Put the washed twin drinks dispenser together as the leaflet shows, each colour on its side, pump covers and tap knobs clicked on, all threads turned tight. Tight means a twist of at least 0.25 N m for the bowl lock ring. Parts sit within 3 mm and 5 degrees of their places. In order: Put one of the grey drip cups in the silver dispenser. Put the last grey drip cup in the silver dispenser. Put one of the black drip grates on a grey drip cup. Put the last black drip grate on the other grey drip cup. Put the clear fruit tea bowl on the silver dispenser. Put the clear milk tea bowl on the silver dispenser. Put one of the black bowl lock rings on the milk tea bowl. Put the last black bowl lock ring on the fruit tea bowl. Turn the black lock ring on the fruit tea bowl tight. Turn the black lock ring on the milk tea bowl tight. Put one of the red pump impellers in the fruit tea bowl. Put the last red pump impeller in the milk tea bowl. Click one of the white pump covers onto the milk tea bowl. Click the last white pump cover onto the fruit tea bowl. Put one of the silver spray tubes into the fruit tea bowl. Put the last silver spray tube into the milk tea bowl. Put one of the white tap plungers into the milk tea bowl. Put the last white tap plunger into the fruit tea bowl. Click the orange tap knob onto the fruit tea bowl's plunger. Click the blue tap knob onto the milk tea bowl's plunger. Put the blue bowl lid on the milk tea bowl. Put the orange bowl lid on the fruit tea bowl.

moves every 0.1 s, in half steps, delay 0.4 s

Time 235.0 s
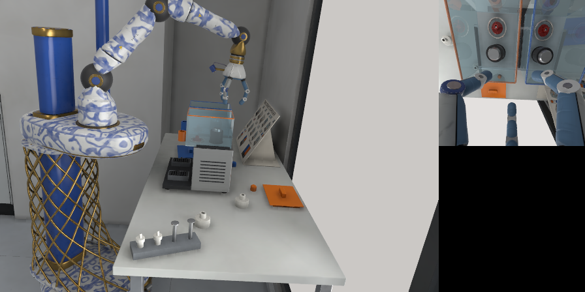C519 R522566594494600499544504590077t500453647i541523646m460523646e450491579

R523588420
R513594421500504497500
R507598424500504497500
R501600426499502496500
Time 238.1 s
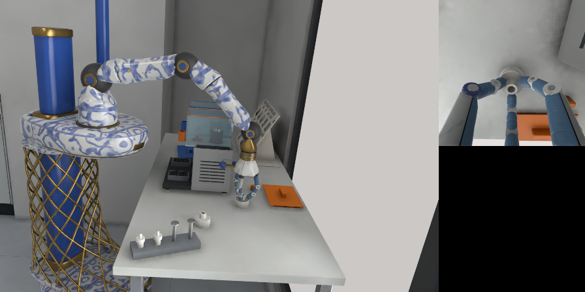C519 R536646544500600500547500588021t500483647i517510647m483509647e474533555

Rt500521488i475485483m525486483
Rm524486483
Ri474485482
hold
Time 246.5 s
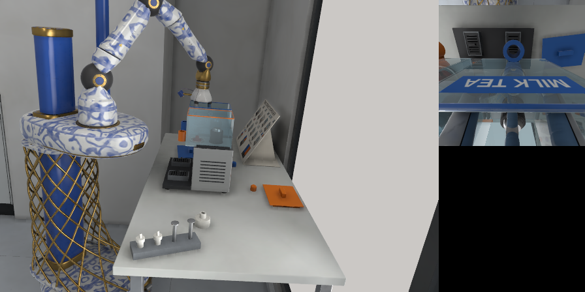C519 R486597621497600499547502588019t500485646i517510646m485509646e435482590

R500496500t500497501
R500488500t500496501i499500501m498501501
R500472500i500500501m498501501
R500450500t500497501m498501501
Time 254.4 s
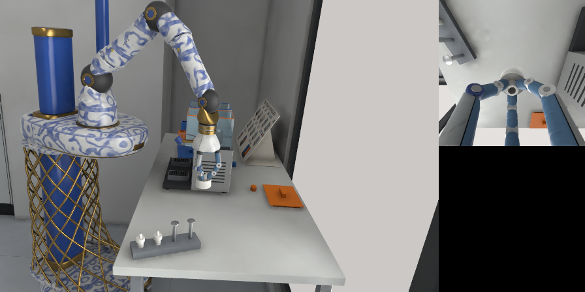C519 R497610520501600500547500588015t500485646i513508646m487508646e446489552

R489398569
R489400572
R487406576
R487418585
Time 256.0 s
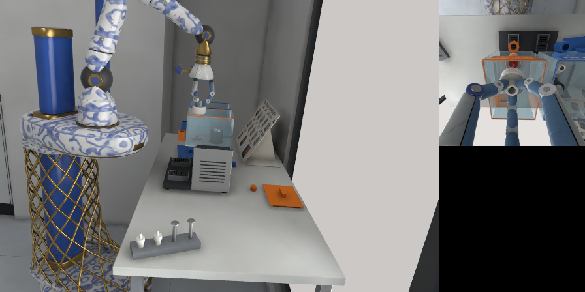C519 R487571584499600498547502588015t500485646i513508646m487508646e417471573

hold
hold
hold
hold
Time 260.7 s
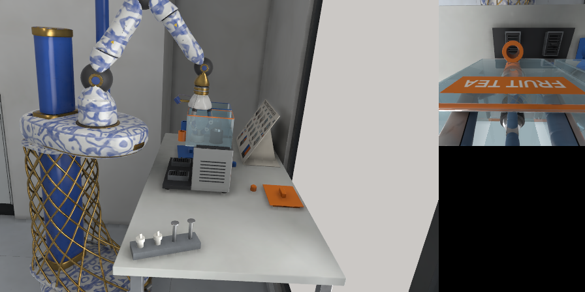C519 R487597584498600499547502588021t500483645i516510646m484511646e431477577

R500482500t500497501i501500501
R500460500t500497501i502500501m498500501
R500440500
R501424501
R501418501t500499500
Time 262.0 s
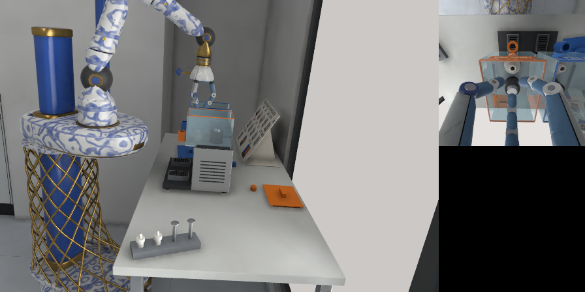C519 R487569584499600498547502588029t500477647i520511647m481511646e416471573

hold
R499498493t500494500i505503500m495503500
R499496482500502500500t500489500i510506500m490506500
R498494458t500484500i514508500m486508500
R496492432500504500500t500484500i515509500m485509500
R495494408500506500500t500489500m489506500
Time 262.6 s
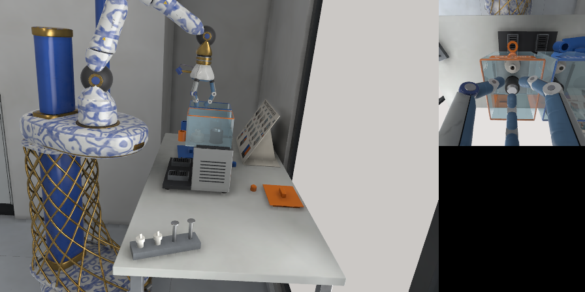C519 R487568583498600498547502588032t500476647i521512647m480512646e416471573

R495502391500508500500
R495516385500508500500
R492530385500508500500
R492544391499508499500
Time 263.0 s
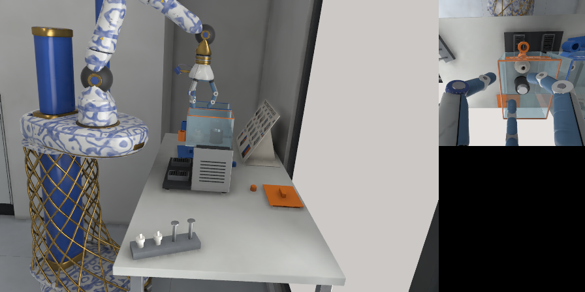C519 R487567569498600499550502587069t500457647i536521647m464521646e414470570

R492554394499510499500
R492562397499510499500
R490566398499510499500e554526470
R490566398499510499500
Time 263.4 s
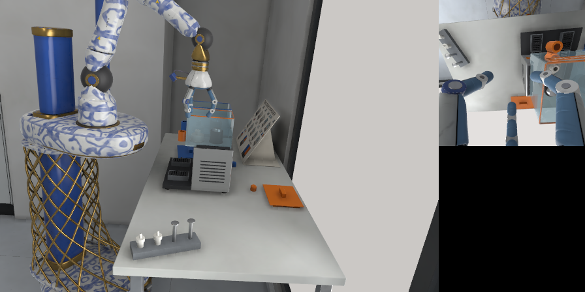C519 R485573545499600500555501583073t500455647i539522647m461522646e418471565

R492566399499510499500
R492568399499510499500
R492570402499510499500
R493570401499510499500
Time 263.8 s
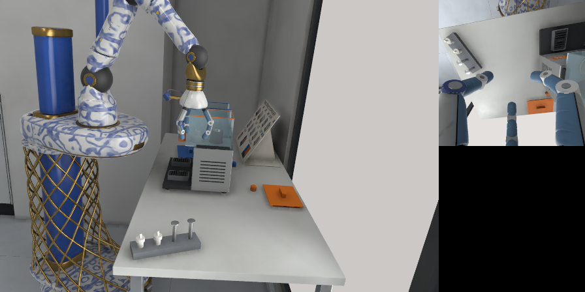C519 R484587522499600500561500579073t500455647i539522647m461522646e429477558

R492568402499510499500
R490568404499510499500
R493566407499510499500
R494560416499508499500e525560442
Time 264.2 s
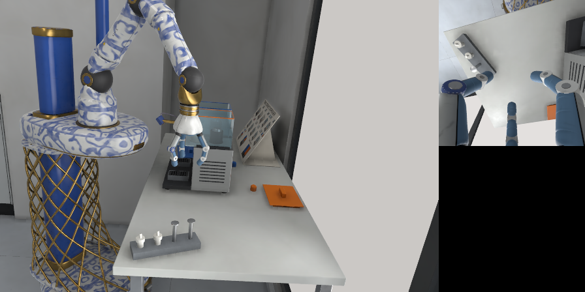C519 R482602500499600501567500574073t500455647i539522647m461522646e440487544

R496550429499506499500
R497538448499506499500
R498526463
R500514480497502500500
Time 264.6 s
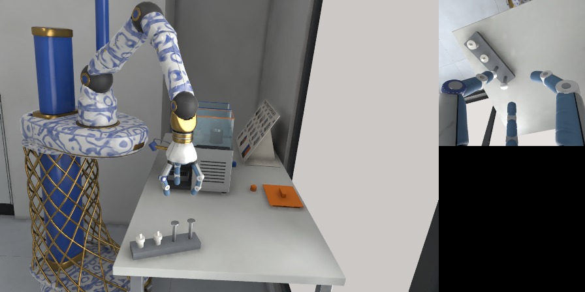C519 R480617480500600501572499569073t500455647i539522647m461522646e446500529

R502506493
hold
hold
hold
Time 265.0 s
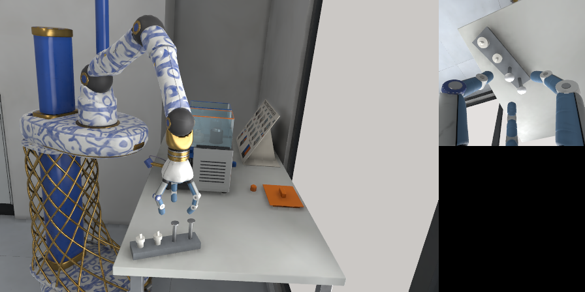C519 R480623471500600501574500567073t500455647i539522647m461522646e447507523

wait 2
R501510499t500506500i495497500m505497500
R501524499t500511500i490494500m510495500
R501546499t500512500i490494500m510494500
R501562499t500512500i490494500m510494500
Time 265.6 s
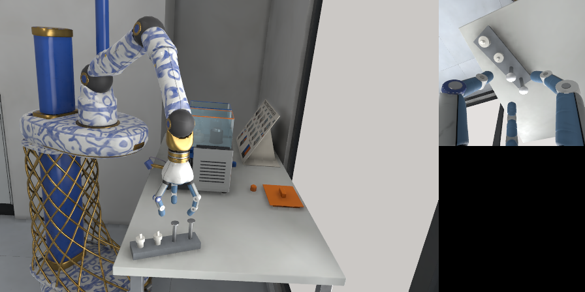C519 R480623471500600500574500567073t500455647i539522647m461522646e448507523

R501562499t500512500i490494500m510494500
R500550500t500512500i490494500m510494500
R501530501499500499500t500512500i489494500m510494500
R501516501t500512500i489494500m510494500
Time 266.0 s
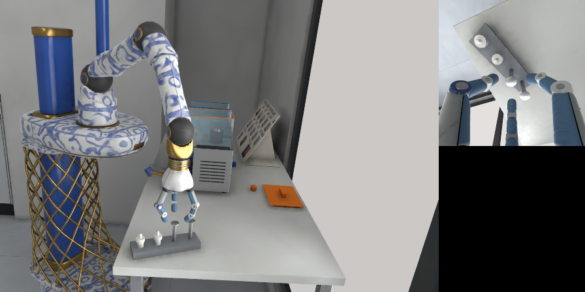C519 R480632471500600501574500567049t500469647i528516647m472516646e450513520

R500508500t500506500i490494500m511494500
Rt500506500i495497500m505497500
Rt500501499i498499499m503498499
Rt500506498i494497497m505497497
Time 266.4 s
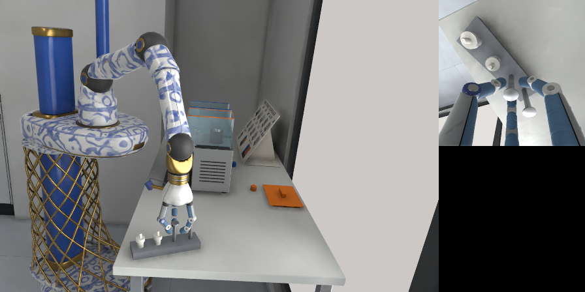C519 R481640471500600500574500567020t500484647i516509647m483510647e451518517

Rt500510495i488493493m511494493
Rt500513493i484490490m516491490
hold
hold
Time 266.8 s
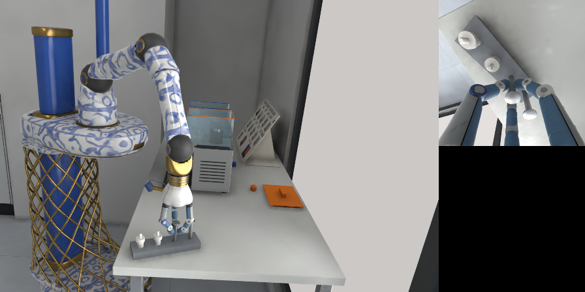C519 R481640471500600500574500567009t500488647i511507647m489506646e451518517

R500498500t500511494
R500494500
R499484501
R499472501
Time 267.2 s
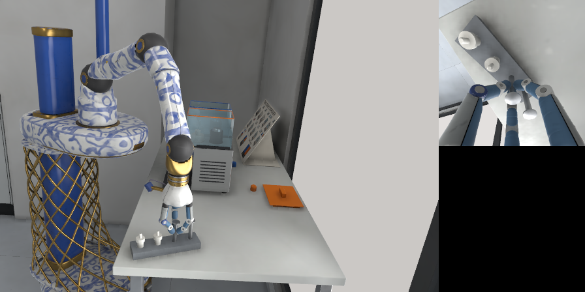C519 R481640471500600500574500567006t500490646i510506646m490506646e451518517

R498458507
R497444517
R501428535501496499500e489442541
R505416554501494499500e486430555
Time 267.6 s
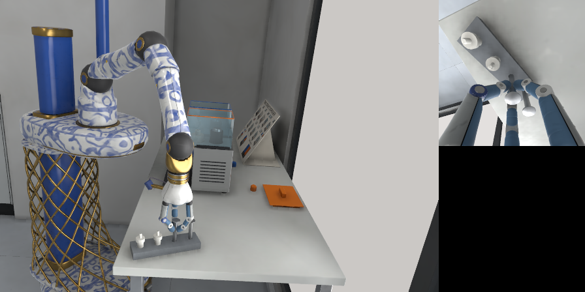C519 R480637471500600500574500567006t500490646i510506646m490506646e450516518

R509412572500494500500
R511416586501492501500
R512418594501490501500
R514420595501492501500
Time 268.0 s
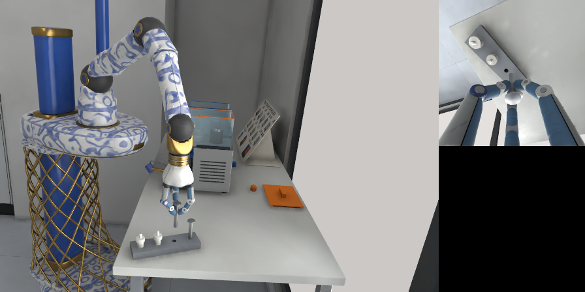C519 R481622478501600500573499568006t500490646i510506646m490506646e447503527

R514420598503492500500i484491490m514492491
R514420601503490500500
R514422598503490500500
R514422601503490500500
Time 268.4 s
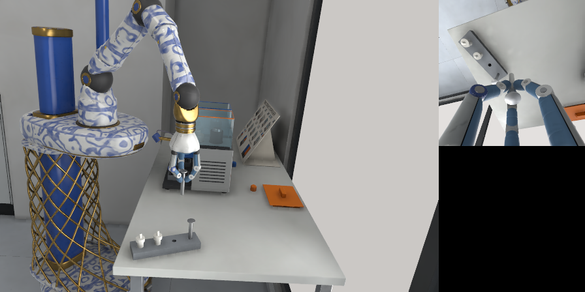C519 R483604498501600500569499573006t500490646i510506646m490506646e441488542

R512424599501492501500
R514422598501492501500
R515422599503490500500
R514424601503490500500
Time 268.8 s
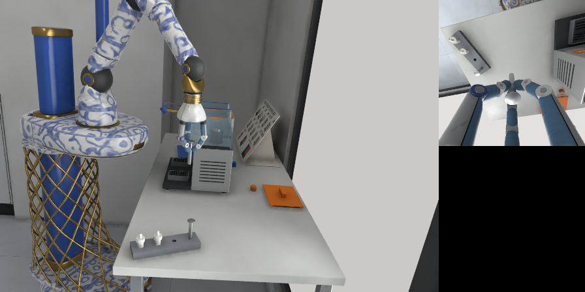C519 R486587519502600500563498577006t500490646i510506646m490506646e430477556

R515424602503490500500
R515428605503490500500
R514438609503490500500
R514452612501490501500
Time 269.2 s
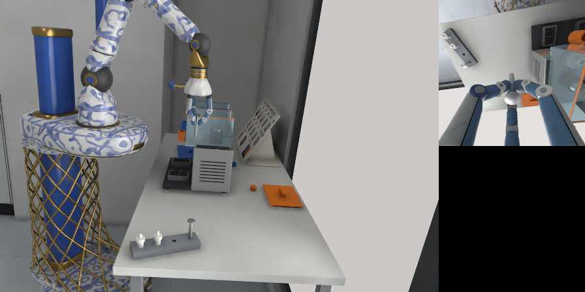C519 R488571541502600501558498581006t500490646i510506646m490506646e418471564

R512476611500492500500
R512502605501492499500
R507528582503494500500
R505546554503496500500
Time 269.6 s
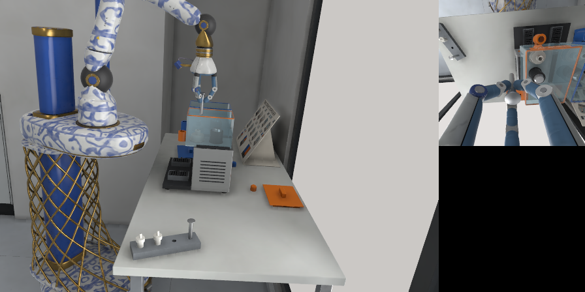C519 R490557564502600501552498585006t500490646i510506646m490506646e412470568

R504548527
R500540511
R500526503
R500512500500500500500
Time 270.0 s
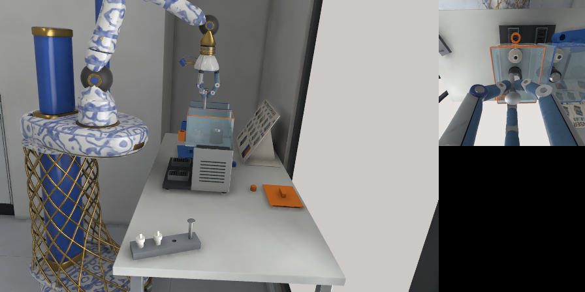C519 R492562582502600502548497588006t500490646i510506646m490506646e415471572

R500504500
hold
hold
hold
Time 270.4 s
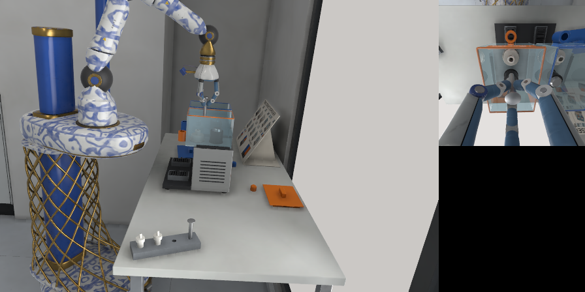C519 R492568584502600502548497588006t500490646i510506646m490506646e418471572

hold
R497504500
R494510500
R490518498
R487526498
R486528500
R486528500501500501500
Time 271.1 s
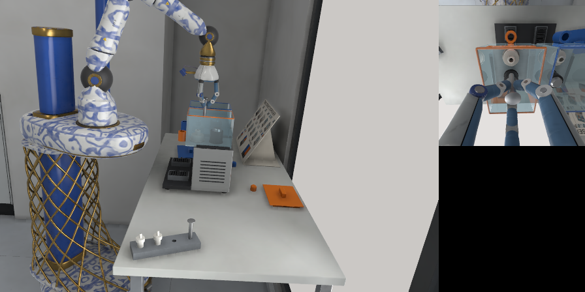C519 R492569584502600502548497588006t500490646i510506646m490506646e418471572

R487528498
R487528498
R489520500499498501500
R493514498
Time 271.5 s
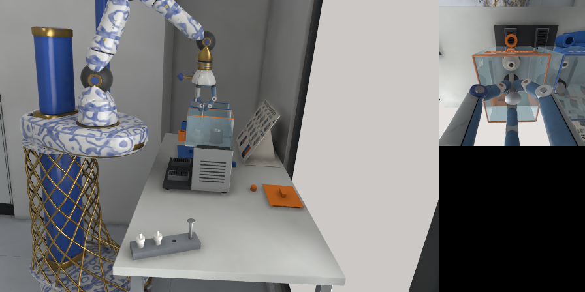C519 R489575584502600502548497588006t500490646i510506646m490506646e419472573

R497510500500500500500
R500510500
R503508500e506504509
R503506500i484492490m514493492
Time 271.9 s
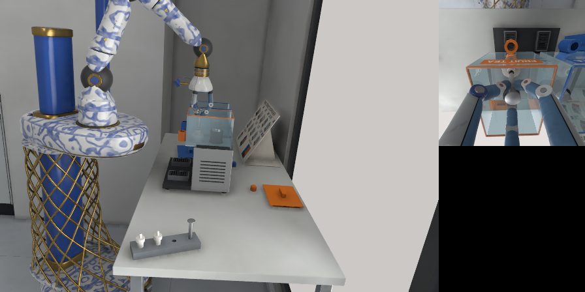C519 R487580584501600502547497588006t500490646i510506646m490506646e420472573

R500504500
R499504499
hold
hold
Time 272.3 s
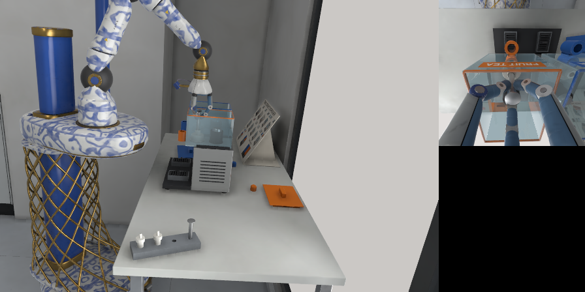C519 R487582584501600503547497588006t500490646i510506646m490506646e421473574

hold
R500502500
R500506500
R500512500
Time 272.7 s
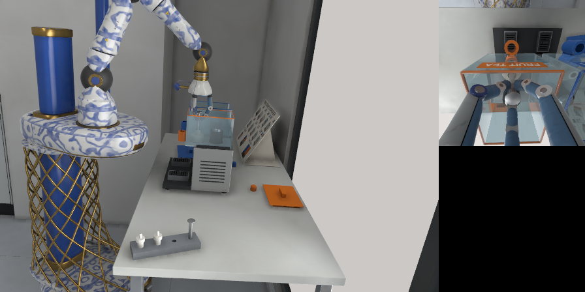C519 R487583584501600503547497588006t500490646i510506646m490506646e421473574

R499514499
R500512500
R499508501
hold
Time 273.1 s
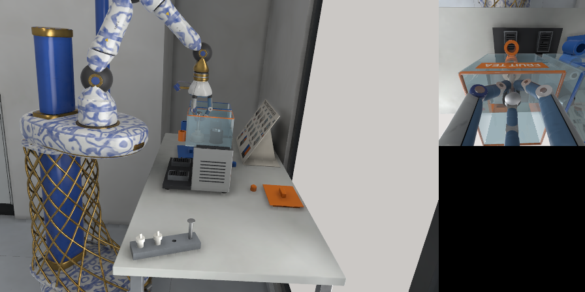C519 R487584584501600503547497588006t500490646i510506646m490506646e422473574

hold
hold
Rt500506497i491496495m507496496
Rt500501500i499500500m501500500
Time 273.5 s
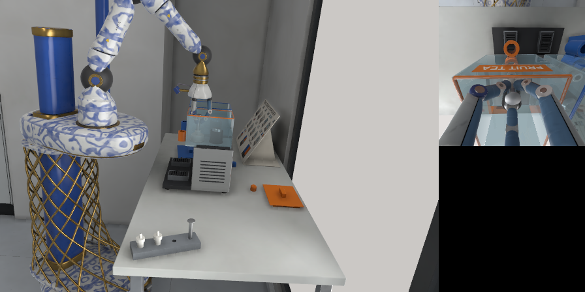C519 R487586584501600503547497588006t500490646i510506646m490506646e423473574

Rt500499500i501500500m499500500
Rt500498500i501500500m499501500
Rt500498499i502501499m499501499
Rt500497499m498501499
Rt500491500i508504500m492504500
Rt500489501i509505501m491505501
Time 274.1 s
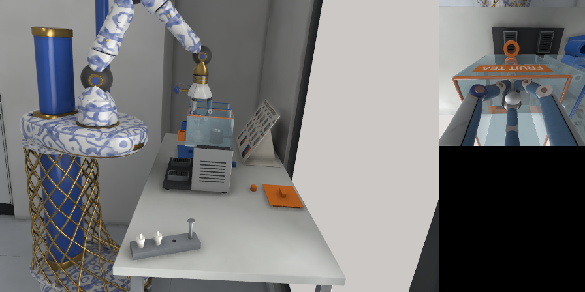C519 R487586584501600503547497588010t500488646i511507647m488507646e423473574

hold
hold
Rt500498500i502501500
hold
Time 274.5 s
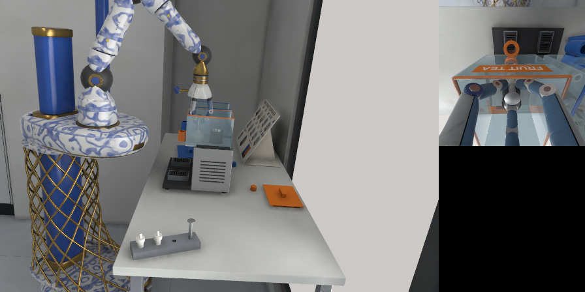C519 R487586584501600503547497588025t500480646i517510646m482511646e423473574

R500496500
R500490500
R500474500
R500454500
R500440500
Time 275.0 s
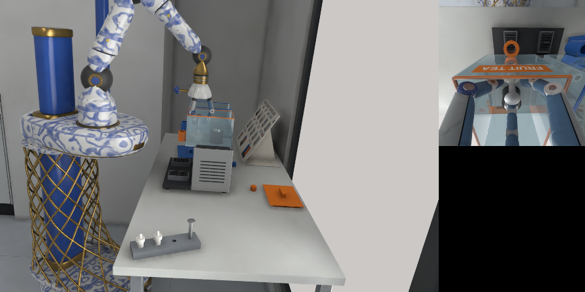C519 R487586584501600503547497588034t500475646i521513647m479513647e423473574

R501434499
R501446499
R500466500
R500484500
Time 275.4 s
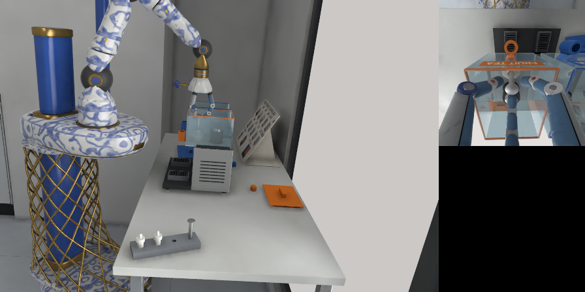C519 R487577584501600503547497588034t500475646i521513647m479513647e418472573

hold
hold
hold
R500498492t500494500i505503500m495503500
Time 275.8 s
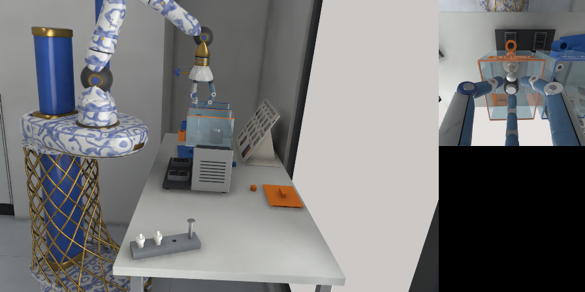C519 R487569584501600502547497588034t500475646i521513647m479513647e414470572

R502496479t500489500i510505500m490506500
R502494453500498500500t500484500i514508500m486508500
R503492425t500486500i513507500m486507500
R505496398500498500500t500491500i509505500m491505500
R505506384
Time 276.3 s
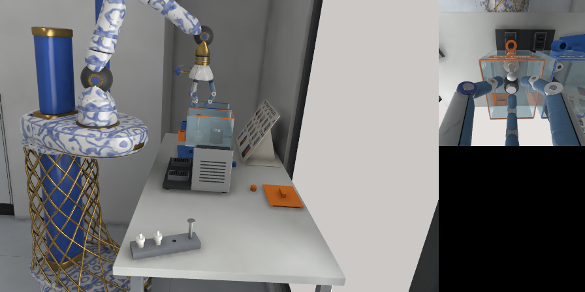C519 R487568582501600502547497588040t500472646i524514647m476514647e414470572

R506524380499498501500
R505540381
R505556387
R503566391497500500500
